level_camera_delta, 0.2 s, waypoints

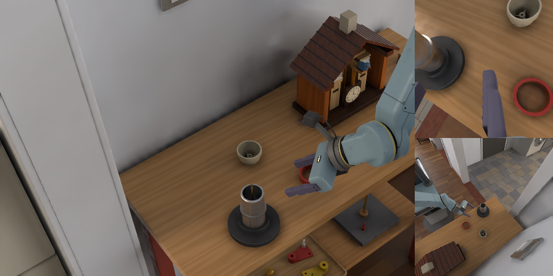R 108 975 832, -76 60 26, 32 0 95, 68. Camera 1080, -6 72 69, 100 9 0

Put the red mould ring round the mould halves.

R531525538499501499501
